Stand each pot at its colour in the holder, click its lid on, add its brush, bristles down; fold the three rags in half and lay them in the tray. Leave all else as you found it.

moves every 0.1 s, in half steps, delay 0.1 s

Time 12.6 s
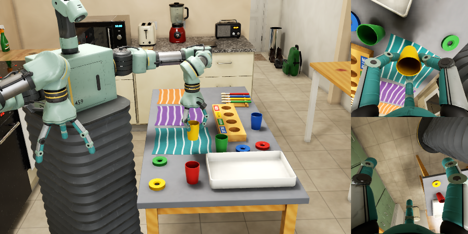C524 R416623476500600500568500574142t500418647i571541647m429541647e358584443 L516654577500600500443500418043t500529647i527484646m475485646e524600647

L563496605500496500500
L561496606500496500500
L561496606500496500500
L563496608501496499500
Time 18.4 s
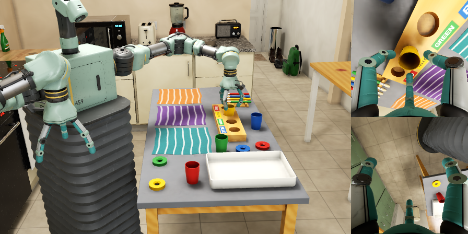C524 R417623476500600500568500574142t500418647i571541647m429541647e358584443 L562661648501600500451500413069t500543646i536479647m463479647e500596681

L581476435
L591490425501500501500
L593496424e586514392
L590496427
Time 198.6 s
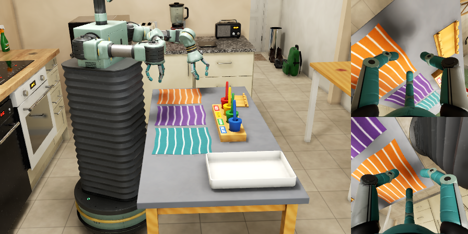C524 R471657736499600500453500588053t500465646i530517646m470517646e472601667 L533657744529596492596471498054t500535646i530482647m470483647e507612818

R505540536501490499500 L490532466515488508500e523478439
R502550523 L491544478508494503500
R499556511 L495552488
R498552504 L496548496e499520493
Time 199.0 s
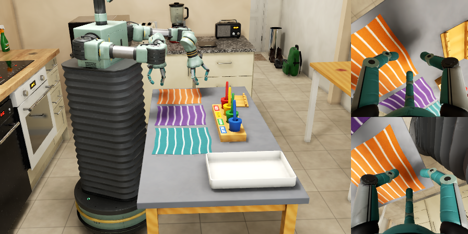C524 R472665741500600500449500586053t500465646i530517646m470517646e472606672 L531664740526597501597474501054t500535646i530482647m470483647e510610810

R497540500 L496540498e499510499
R499524499 L496524498e500502497
Le500502497
hold
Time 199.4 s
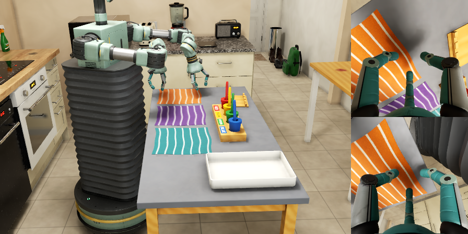C524 R473671742500600500450500586053t500465646i530517646m470517646e472610672 L531670740526597501597474501054t500535646i530482647m470483647e510611809

hold
hold
R496506498 L499506501
R496518498500498500500 L499518501
R496532498 L501532501
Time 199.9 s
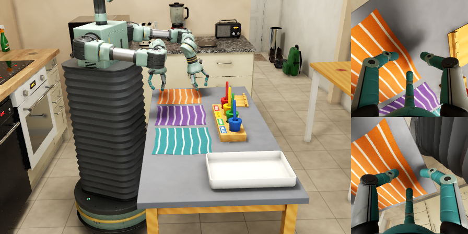C524 R472672741500600500449500586053t500465646i530517646m470517646e472611672 L532671740526597500597474501054t500535646i530482647m470483647e509612810

R497538500 L501538501
R497536500 L501536501
R496528498 L499528501
R496520498 L497520500
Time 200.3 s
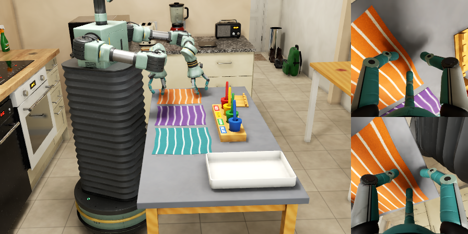C524 R472678741500600500449500586053t500465646i530517646m470517646e471615672 L532677741526597501597474501054t500535646i530482647m470483647e509616810

R497516500 L497516500
R497514500 L499512499
R497512500 L499512499
R497508500
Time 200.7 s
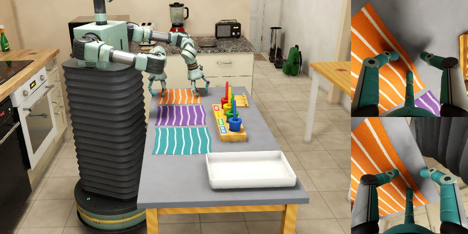C524 R472681742500600500449500586053t500465646i530517646m470517646e470617672 L532680741526597500597474501054t500535646i530482647m470483647e508618810

hold
hold
L497502500m501500500
R499500499t500510498i488494497m512494497 Lt500494499i492504498m508504498
Rt500520493i476487490m524487490 L496502501t500486496i483510494m518509494
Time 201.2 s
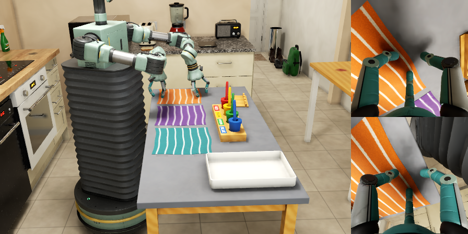C524 R472682742500600500449500586053t500465646i530517646m470517646e470618672 L532681740526597500597474501053t500535646i530483646m470484646e508618810

R499500499t500527489i470483484m531483484 Lt500479492i474515488m527515488
Rt500492503i510505504m491505504 Lt500505501i506497502m494496502
Ri520511509 L496496498
Lm483490506
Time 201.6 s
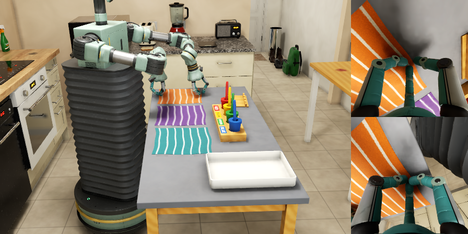C524 R473682742500600500449500586021t500478644i515508642m486508642e470618672 L532681741526597500597474501027t500525644i518490643m483490643e508618810

Rt500490502
Rt500492501m494504501 Lt500501501i504497502m494497502
R499498499 L499498499i504497502m495497502
Rt500494500m495503501 Li504497501m494497501
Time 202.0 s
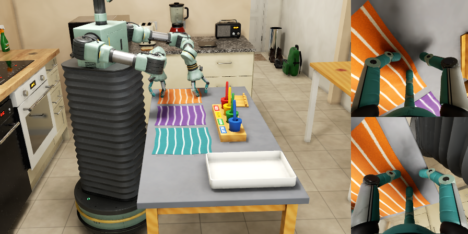C524 R472682742500600500449500586048t500468646i528516646m473515646e470618672 L532681741526597500597474501047t500533646i527485646m474485646e508618810

Rm495503501 Li504497501m494497501
Li504497501
Li504497501m495497502
Rt500502500
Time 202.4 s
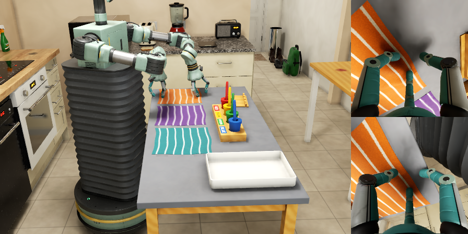C524 R472682742500600500449500586053t500464646i529516646m471517646e470618672 L532681741526597500597474501050t500533647i529484646m472484646e508618810

Rt500503500 Lt500498500i501499501m499499501
R499500499 Lt500495499i494503499m505503499
R501502499 L496504501t500487496i484509495m514508495
L494504500t500479492i473515487m526515488
R501502499 Lt500502501i502499501m498499501
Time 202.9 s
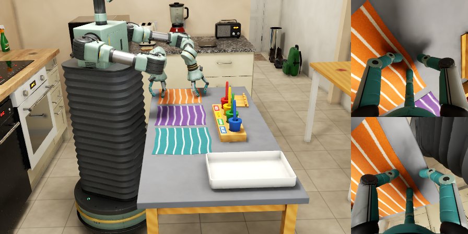C524 R473682742500600500449500586051t500466646i529516646m471518646e470618672 L532681741526597501597474501019t500520643i514492642m485492642e508618810

Rt500501501 Lt500510504
Lm486492506
Rm496500502 Li507496502
Li506496502m495497502
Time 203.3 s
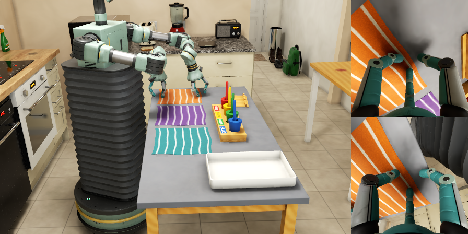C524 R473682742500600500449500586050t500467647i529516646m471518647e470617672 L532681741526597500597474501038t500529647i523487645m478487645e508618810

Lm495496502
Rm497499501 Li505497502m495496502
Li506496502m494496502
hold
Rm496499501 Li506496502m494496502
Li506496502m494496502
Rm496498501 Lm493496502
Li507496502
hold
Lm493496503
hold
Rt500500499
Li507497502
Rm496498500 Lm492495502
Li507497502
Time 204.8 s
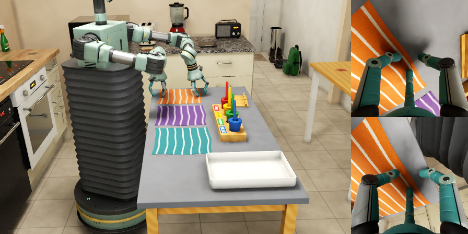C524 R473682742500600501449500586050t500467646i529516646m472517646e470618672 L532681741526597500597474501042t500529647i525485646m476486647e508618810

Rt500501500m495498501
hold
Lm491495502
hold
Rt500501501
hold
Rm495497501 Lm491495502
hold
Rm497499501
Lm490495502
hold
Rm498500501 Li507498502
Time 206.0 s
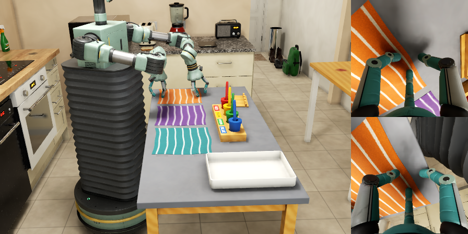C524 R473682742500600500449500586050t500467647i529516646m470515647e470617672 L532681740526597500596474501044t500529647i526485647m473485647e508618810

Lm493496501
Rt500500499m499500500
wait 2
Rt500499500m499501501 Lm496497502
hold
Lm497497502
Rm500501501 Li506498502
Lm497497501
Lm498497501
Rt500500501m500502501 Lm498498501
hold
Li505498501m499498501
Rm500502500
Lm499498501
Rt500499500 Lm500498501
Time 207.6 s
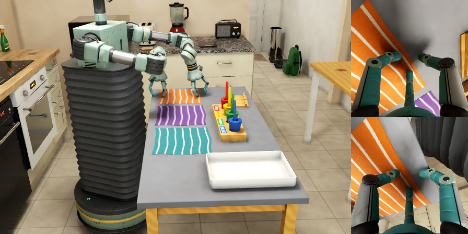C524 R473682742500600500449500586050t500468647i529516646m471516647e470617672 L532681740526597500597474501044t500529647i527485647m473485647e508618810

Lt500498500i501500501m502500500
R499502499 Lt500495499i493503498m507504498
L496504504t500488496i484508494m516509494
L497504503t500501500i498500500m502501500
Rt500498501 Lt500504501m497497501
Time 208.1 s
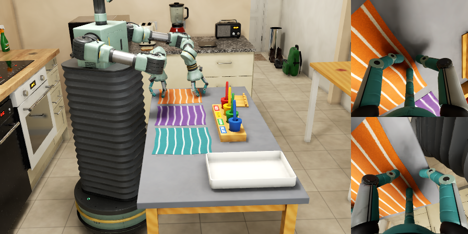C524 R473682742500600500449500586050t500468646i529516646m471516646e470617672 L532682741526597500597474501025t500522645i517490644m482490644e508619810

Rm500502501 Lt500506502
L496498498i506497502m494496502
Li506497502m495497502
Li507496502m495497502
Lm494496502
Rt500497500 Li507496502
Lm494496502
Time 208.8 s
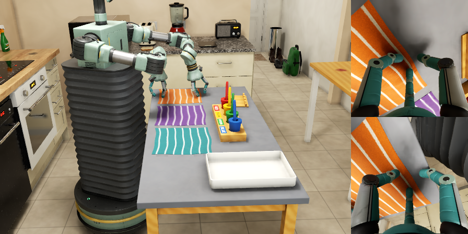C524 R473682742500600500449500586050t500466647i529516646m471516647e470617672 L532681741526596500596474501037t500528647i522487646m478487646e508618810

Li507496502m494496503
hold
Li507496502
Li506496502m493496502
Rt500499501 Lm493496502
hold
Lm493495502
Rt500499500 Lm492495502
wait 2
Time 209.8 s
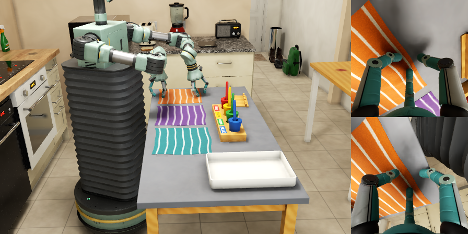C524 R473682742500600500449500586050t500467647i529516646m471517646e470617672 L532681741526596500596474501039t500528647i524486646m477486646e508618810

Rm499502500 Li505497502
Rt500500501
hold
Lm492495502
hold
hold
Rt500500499 Li504497502
hold
Lm492495503
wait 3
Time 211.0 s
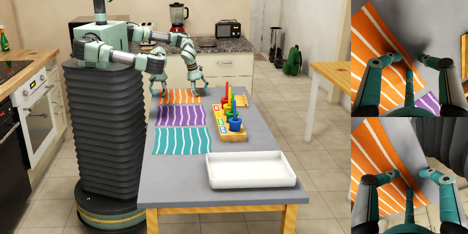C524 R473682742500600500449500586051t500467647i529516646m471517646e470617672 L532681741526596500596474501039t500528647i524486647m476486647e508618810

Rt500500501m499501501
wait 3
Rm499500501
Rt500501500
hold
Lm491496502
hold
hold
Rm499500500 Li504498501
hold
Lm492495502
hold
hold
Rt500501499
Li502499501m496497501
R499502499 Lt500495498i494503498m505503498
Lt500488496i485509494m515508494
L496502498t500482492i477513488m523513488
